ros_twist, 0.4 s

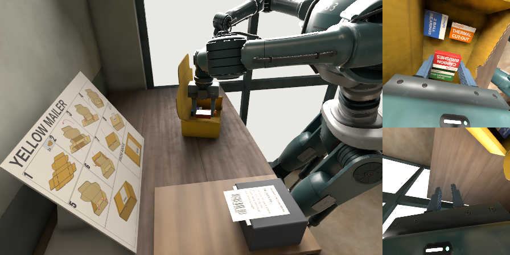R 441 -248 952, 9 -7 -99, 67 75 1, 24. L 455 7 867, 0 0 -100, -100 -6 0, 57. Base. Camera 314 782 1296, 20 -82 -53, -97 -22 -3

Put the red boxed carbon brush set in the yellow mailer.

right_twist: {linear: {x: 0.000, y: 0.000, z: 0.000}, angular: {x: 0.00, y: 0.00, z: 0.00}}
right_gripper: {position: 0.024}
left_twist: {linear: {x: 0.000, y: 0.001, z: -0.054}, angular: {x: 0.00, y: 0.00, z: 0.00}}
left_gripper: {position: 0.052}
cmd_vel: {linear: {x: 0.000, y: 0.000}, angular: {z: 0.000}}
